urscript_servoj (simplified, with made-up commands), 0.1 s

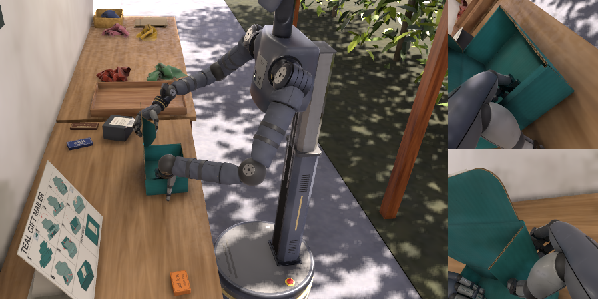R joints 27 42 -46 96 70 -27 42, 553 -93 164, -1 82 -57, 100 1 0, 42, tips 16 17 124, 21 74 125, 4 74 125, -13 75 121, -28 76 109. L joints 29 29 -46 79 75 -63 -73, 485 114 15, 8 -3 -100, 4 100 -2, 90, tips 15 6 125, 21 -99 125, 4 -99 125, -12 -99 121, -28 -98 106. Torso joints 809. Base. Camera 565 1479 1062, -18 -83 -53, -98 19 5
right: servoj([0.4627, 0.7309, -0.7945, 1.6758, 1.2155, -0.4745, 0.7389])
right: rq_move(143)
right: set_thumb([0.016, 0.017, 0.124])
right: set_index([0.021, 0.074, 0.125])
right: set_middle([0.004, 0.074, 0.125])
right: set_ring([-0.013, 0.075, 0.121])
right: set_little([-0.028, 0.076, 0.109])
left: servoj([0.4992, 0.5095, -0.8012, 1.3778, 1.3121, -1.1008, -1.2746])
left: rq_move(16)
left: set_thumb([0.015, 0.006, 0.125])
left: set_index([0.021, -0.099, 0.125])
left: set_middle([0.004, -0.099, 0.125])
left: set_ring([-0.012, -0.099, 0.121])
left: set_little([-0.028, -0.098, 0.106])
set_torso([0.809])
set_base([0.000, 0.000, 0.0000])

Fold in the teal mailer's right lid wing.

right: servoj([0.4761, 0.7059, -0.7999, 1.6532, 1.2010, -0.4817, 0.7456])
right: rq_move(155)
right: set_thumb([0.015, 0.017, 0.124])
right: set_index([0.021, 0.070, 0.125])
right: set_middle([0.004, 0.069, 0.125])
right: set_ring([-0.013, 0.070, 0.121])
right: set_little([-0.028, 0.072, 0.109])
left: servoj([0.5106, 0.4940, -0.8311, 1.3378, 1.2619, -1.1074, -1.2536])
left: rq_move(56)
left: set_thumb([0.015, 0.006, 0.124])
left: set_index([0.022, -0.099, 0.126])
left: set_middle([0.005, -0.091, 0.128])
left: set_little([-0.028, -0.099, 0.105])
set_torso([0.808])
